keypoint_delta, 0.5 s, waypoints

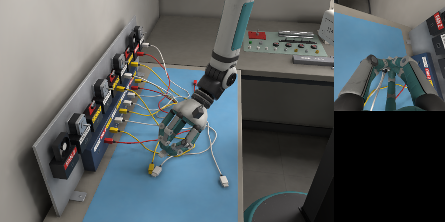R -5 586 633, -59 63 -51, -53 18 83, 8, tips 0 -9 143, 7 -2 141, 6 9 143, -3 16 144, -12 -11 144. Camera 688, -1 59 81, 100 1 0

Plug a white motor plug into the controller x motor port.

R447514468435496603465493603t500515490i480506484m487479482r509475482l522518482
